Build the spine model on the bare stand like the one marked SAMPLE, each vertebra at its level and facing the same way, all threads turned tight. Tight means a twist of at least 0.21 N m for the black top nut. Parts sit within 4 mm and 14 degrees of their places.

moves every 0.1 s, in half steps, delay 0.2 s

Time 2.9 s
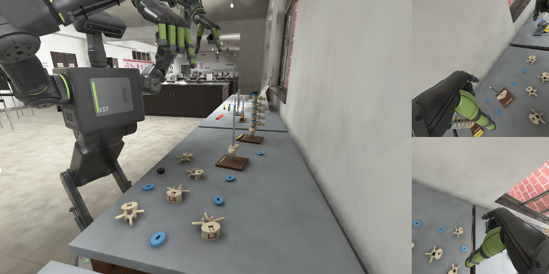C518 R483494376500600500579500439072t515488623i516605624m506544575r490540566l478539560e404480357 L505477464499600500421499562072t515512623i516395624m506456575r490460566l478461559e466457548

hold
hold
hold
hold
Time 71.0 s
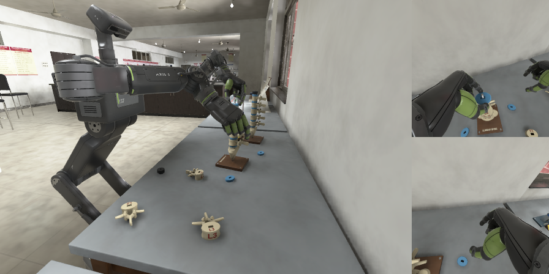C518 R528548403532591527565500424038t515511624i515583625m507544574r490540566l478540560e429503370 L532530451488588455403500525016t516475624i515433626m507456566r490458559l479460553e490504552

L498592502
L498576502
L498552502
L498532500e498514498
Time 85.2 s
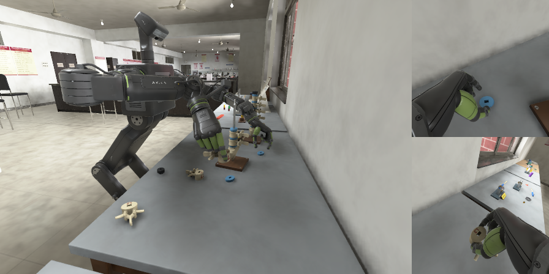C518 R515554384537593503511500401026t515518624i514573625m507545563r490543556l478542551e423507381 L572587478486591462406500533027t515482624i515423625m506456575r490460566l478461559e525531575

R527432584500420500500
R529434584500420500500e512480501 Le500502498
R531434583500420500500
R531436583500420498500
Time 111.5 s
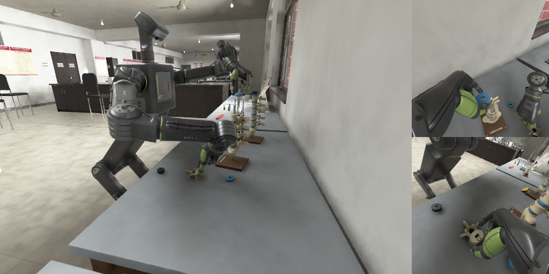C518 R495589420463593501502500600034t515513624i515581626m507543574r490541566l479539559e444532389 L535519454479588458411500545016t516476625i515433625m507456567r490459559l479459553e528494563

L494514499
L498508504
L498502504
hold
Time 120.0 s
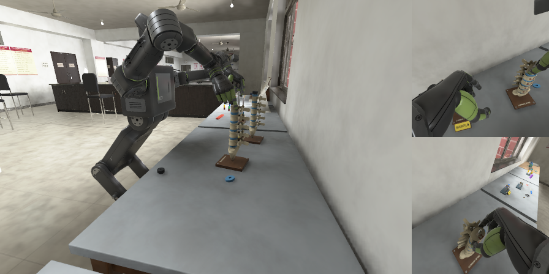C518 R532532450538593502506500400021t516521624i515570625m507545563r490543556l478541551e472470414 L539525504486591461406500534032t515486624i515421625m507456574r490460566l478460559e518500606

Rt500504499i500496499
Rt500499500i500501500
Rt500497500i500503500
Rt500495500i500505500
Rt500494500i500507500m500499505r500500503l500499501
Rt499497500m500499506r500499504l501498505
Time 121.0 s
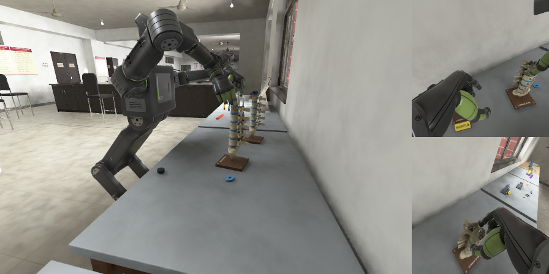C518 R532532450538593502506500400032t515515624i515579625m507544568r490541560l479540555e472470414 L539525504486591461406500534032t515486624i515421625m507456574r490460566l478460559e518500606

R486476497r500500502l501500502
R469462495500498500500m500500501r500500502
R440478484500492500500m500500501r500500502l500500502
R422512468500486498500l500500502
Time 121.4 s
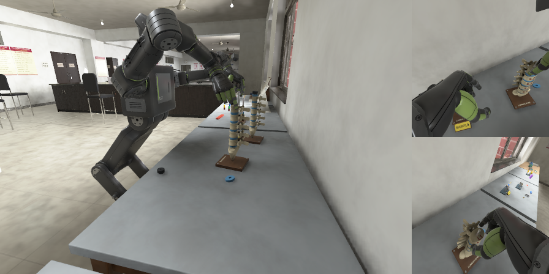C518 R531531450538593502506500400031t515515624i515579625m506544573r490541564l478540557e471469414 L539525504486591461406500534032t515486624i515421625m507456574r490460566l478460559e518500606

R445556449500476496500r500499501
R484588437502466496500e444564423
R507604435502462496500
R514604436501462494500e436602426
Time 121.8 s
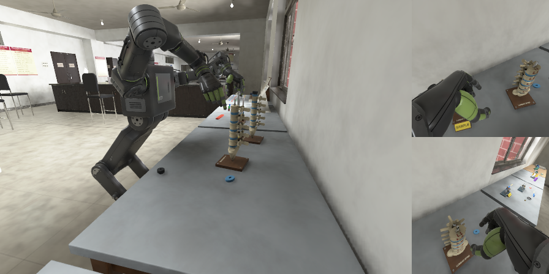C518 R519533444539592506517500401031t515515624i515579625m506543574r490541566l478539559e460471403 L539525504486591461406500534032t515486624i515421625m507456574r490460566l478460559e518500606

R514606436501462494500e425606431
R513604434503462494500e416602448
R513604434503462494500e418588462
R514604436501464494500e431574475
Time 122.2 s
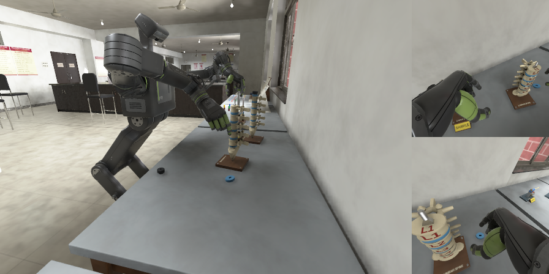C518 R521556431538591519544500410031t515515624i515579625m506543574r490540566l478539559e446491387 L539525503486591461406500534032t515486624i515421625m507456574r490460566l478460559e518500606

R512596444502470496500
R510586457502476496500
R508566475502486496500
R505544487500494498500
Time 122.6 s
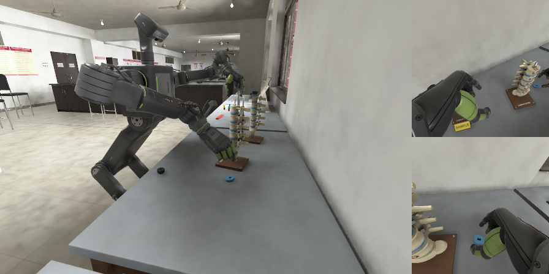C518 R523578418534589530565501424031t515515624i515579625m506543574r490540566l478539559e432507382 L539525503486591461406500534032t515486624i515421625m507456574r490460566l478460559e518500606

R502520498
R500504500
R500498502500500500500
hold
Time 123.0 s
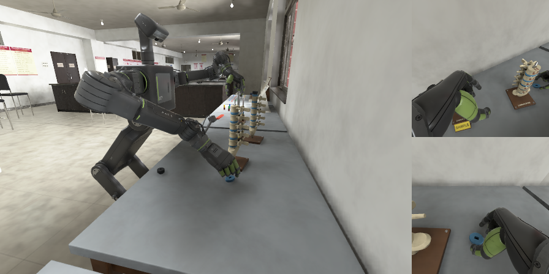C518 R524589415533589533571500429031t515515624i515579625m506543574r490540566l478539559e432511382 L539525503486591461406500534032t515486624i515421625m507456574r490460566l478460559e518500606

R500500500t500501500i500499500
R498514502t501506500i501495500m500500499r500500499
R496528504t500501500i500499500m499500500r499500500
R498528504t500506499i500494499m500500499r500500499
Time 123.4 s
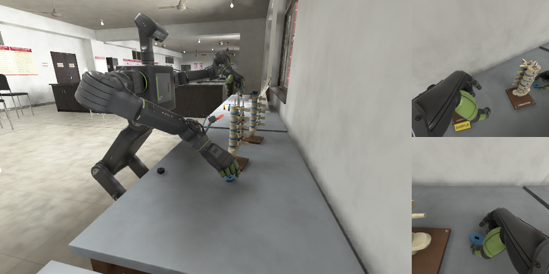C518 R524589415533589533571500429031t515515624i515578625m506543574r490540566l478539559e433511382 L539525503486591461406500534032t515486624i515421625m507456574r490460566l478460559e518500606

R498520502t500499500i500501500m500500501r500500501
R498510502
hold
R498502502500502500500
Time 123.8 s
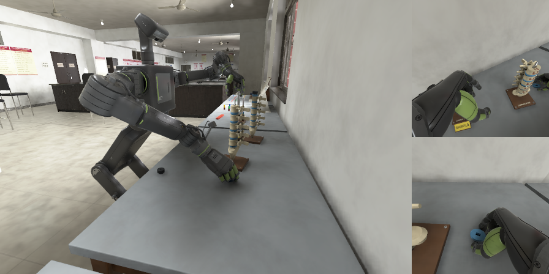C518 R524595415533589533571500429024t515520624i515574625m506543574r490540565l478539559e435513382 L539525503486591461406500534032t515486624i515421625m507456574r490460566l478460559e518500606

hold
Rt499498500i499501500
Rt499503500i499496500
R498502500500500500500t499504500
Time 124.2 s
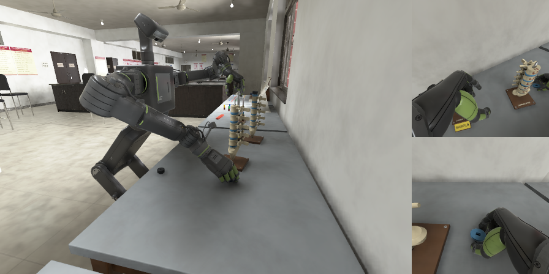C518 R524595415533588533570500429026t516518624i515575625m506543575r490540566l478540559e435514382 L539525503486591461406500534032t515486624i515421625m507456574r490460566l478460559e518500606

Ri500495500
R496500502t499504500i500495500
R496500502t499504500i500495500
Ri500495500
R498502500t500504500i500494500
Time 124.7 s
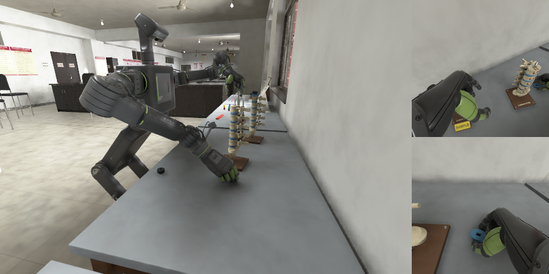C518 R524595415534588533570500429021t516522624i515572625m506543575r490540566l478540559e435514382 L539525503486591461406500534032t515486624i515421625m507456574r490460566l478460559e518500606

Ri500494500
Rt500501500i500494500
R496500500t499503499i500495498m500500499r500500499
Rt500508498i501491497m500500497r500500497l501500498
Rt500512497i501489496
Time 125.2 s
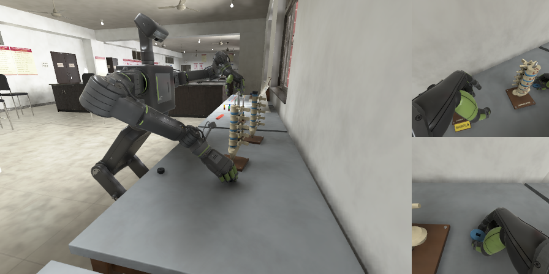C518 R524595415534588533570500429017t516524624i515568626m506543575r490540566l478540559e435514382 L539525503486591461406500534032t515486624i515421625m507456574r490460566l478460559e518500606

R498500502m500500497r500500497l501500497
Ri501490498m500500497r500500497
Rm500500497r500500497l500500498
Rm500500497r500500497l500500498
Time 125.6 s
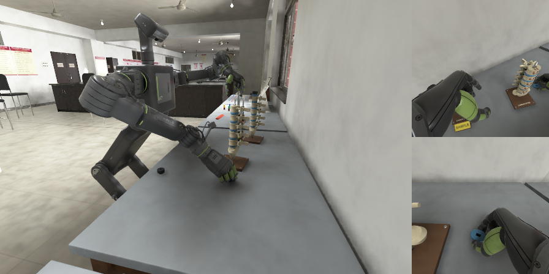C518 R524595415533588533570500429015t516525624i515566625m506544572r490540564l479540557e434514382 L539525503486591461406500534032t515486624i515421625m507456574r490460566l478460559e518500606

hold
R498494500m500500497r500501497l500501498
R498474500
R500448502t501509498i502491498m500500497r500501497l500501498
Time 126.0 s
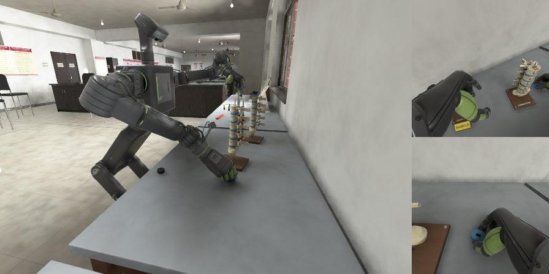C518 R524595415533588533570500429015t515525624i515566625m506544568r490540560l479540555e434514382 L539525503486591461406500534032t515486624i515421625m507456574r490460566l478460559e518500606

R499420508500496500500t501506499i501495499m500500497r500501498l500501498
R497398512500492500500t501504499i501496499m500501499r499502499
R498384518500488500500m500501501r499501501l500500501e468462497 Le500498500
R500378524500484500500t500505499m500500502e476462500
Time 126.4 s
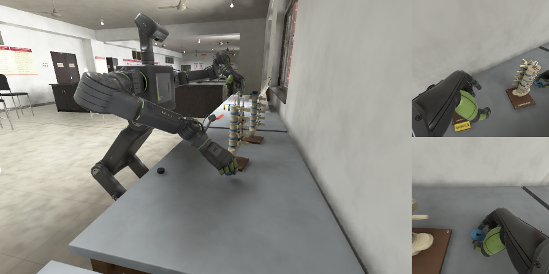C518 R524585416533588533571500429015t515525624i515567626m506544565r490541557l478541552e431510382 L539525503486591461406500534032t515486624i515421625m507456574r490460566l478460559e518500606

R501376526500482500500t500507499i500494498m500500501r500500501e478466500
R499378526500482500500t500508499i500492498m500500499l501500500e480472500
R499378526500482500500t500506499i500494499r500501499l501500499e492474503
R499378526500482500500t500508499i501493499e498470504
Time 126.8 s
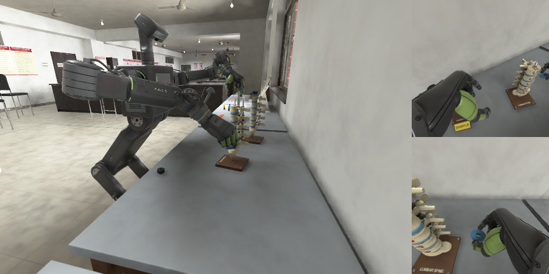C518 R524560420529588536578500437016t515525624i515567625m506544566r490542558l478541553e424503381 L539525503486591461406500534032t515486624i515421625m507456574r490460566l478460559e518500606

R503378532500482500500t500506499i501494499m500500499e513462507
R506386542500484500500t500504499i501495499m500500501e525456510
R516406555500486500500t501504499r500500501l500500501e539452512
R520432562500490500500m500500502r500499501e548452517
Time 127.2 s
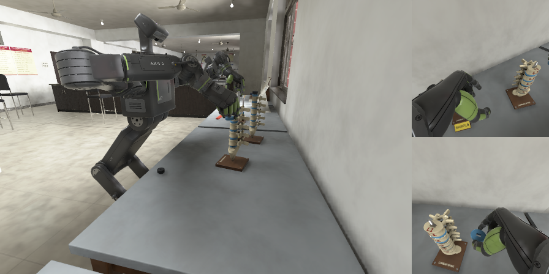C518 R524534426525588540585500448016t515525624i515567625m507544564r490542558l479541552e424496382 L539525503486591461406500534032t515486624i515421625m507456574r490460566l478460559e518500606

R522462554
R516482541
R508494521
R501498506
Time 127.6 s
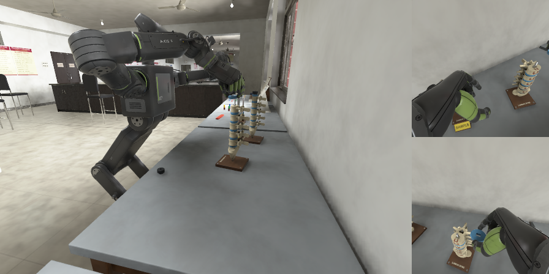C518 R528519437521589541589500454016t515524624i515567625m507544566r490542559l478541553e433487385 L539525503486591461406500534032t515486624i515421625m507456574r490460566l478460559e518500606

hold
hold
hold
R498498502500498500500
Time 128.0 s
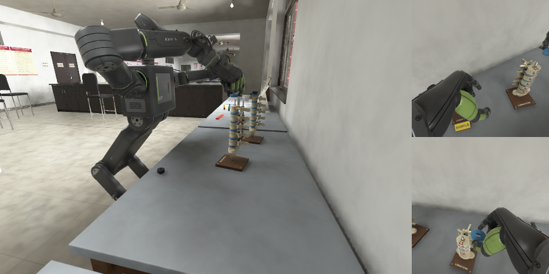C518 R530519440522588542589500454016t515524624i515567625m507544566r490542559l478541553e435485386 L539525503486591461406500534032t515486624i515421625m507456574r490460566l478460559e518500606

hold
hold
R503502526
R507506548
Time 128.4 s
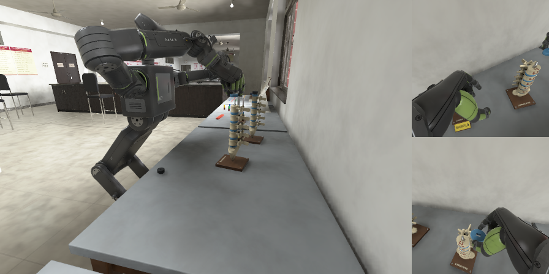C518 R530519440521588542589500455016t515524624i515567625m507544566r490542559l478541553e435485386 L539525503486591461406500534032t515486624i515421625m507456574r490460566l478460559e518500606

R509510553
R509512545500502500500
R503516528
R499514510
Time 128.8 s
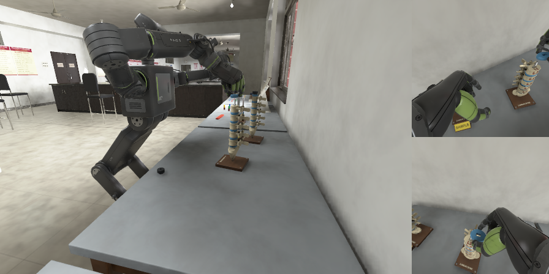C518 R531520447521588542589500455016t515524624i515567625m507544566r490542559l478541553e440483388 L539525503486591461406500534032t515486624i515421625m507456574r490460566l478460559e518500606

R498508500
hold
hold
hold
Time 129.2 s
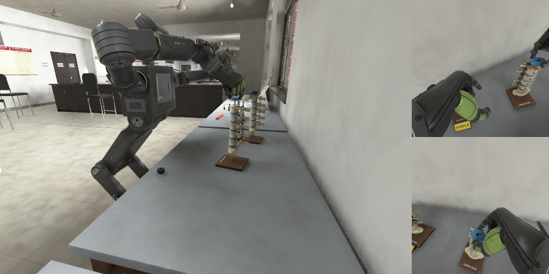C518 R532523450522588542589500454016t515524624i515567625m507544566r490542559l478541553e443483389 L539525503486591461406500534032t515486624i515421625m507456574r490460566l478460559e518500606

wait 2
R496510500e500500500
R496522500e500504498
R498526500e500506496
R498522500500498500500
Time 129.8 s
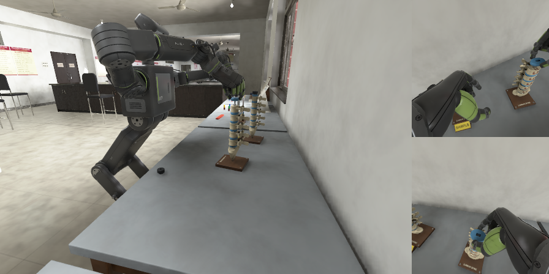C518 R532524450521588542589500454016t515525624i515567625m507544566r490542559l478541553e443483389 L539525503486591461406500534032t515486624i515421625m507456574r490460566l478460559e518500606

R498512500
hold
Rt499505499m500500501r500500501
Rt499506499i501494499
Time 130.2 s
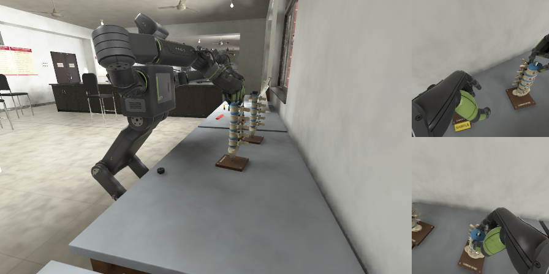C518 R532529450521588542589500455016t516525624i515567625m507544566r490542559l478541553e443484388 L539525503486591461406500534032t515486624i515421625m507456574r490460566l478460559e518500606

Rt500505499i501495499m500500499r500501500
Rt500502500i500498500m500500499r500500499
Rt500499500i500501500
Rt500496500i500503500
Rt500495500i500505500
Rt500492500i500509500m500499504r500500502l500500502
Rt500496500i500506500m500500506r500500504
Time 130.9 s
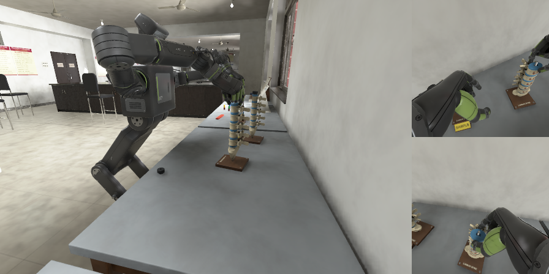C518 R532529450521588542589500455019t516522624i515569626m507544566r490542558l478541553e443484388 L539525503486591461406500534032t515486624i515421625m507456574r490460566l478460559e518500606

Rm500500506l501498503
Rt499500500m500500505r500500503l501498503
Rr500500502l501499503
Rr500500502l500500502
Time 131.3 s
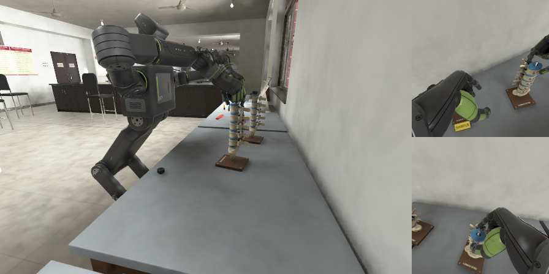C518 R532529450521588542589500455028t516517624i515576626m507544572r490542562l478540556e443484388 L539525503486591461406500534032t515486624i515421625m507456574r490460566l478460559e518500606

Rr500500502l500500502
R498494500
R496480496r500499501
R493464491r500499501
R488452483
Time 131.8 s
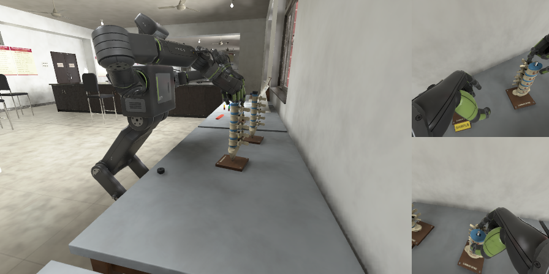C518 R532529450521588542589500455027t515517624i515576626m507543574r490541565l479539559e443484388 L539525503486591461406500534032t515486624i515421625m507456574r490460566l478460559e518500606

R486450479
R488456479
R490470485
hold
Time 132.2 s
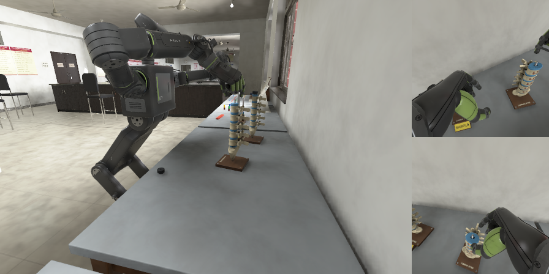C518 R530519446521588542589500455027t515517624i515576626m507543574r490540566l479539559e439483388 L539525503486591461406500534032t515486624i515421625m507456574r490460566l478460559e518500606

R498494500
hold
hold
hold
hold
